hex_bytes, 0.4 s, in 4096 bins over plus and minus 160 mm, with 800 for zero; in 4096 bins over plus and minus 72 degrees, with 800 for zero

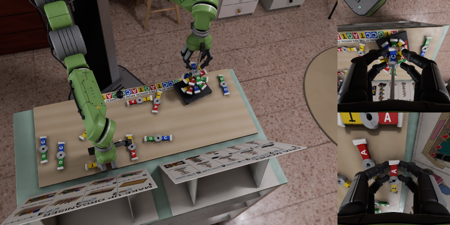R -164 1026 374, -4 100 -1, 30 0 -95, 18, tips 18 -16 146, 18 18 146, -18 17 146, -18 -18 146. L 159 905 747, 0 99 -10, 98 2 21, 32, tips 18 24 146, 18 -24 146, -18 -24 147, -18 24 147. Base. Camera 1063, 5 87 50, 100 -6 0

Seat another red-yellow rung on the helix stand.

A926095A57E77EB635FA1800800800800800800800800800800800800A26A776238028288B0BEC800800800800800800800800800800800800800800800
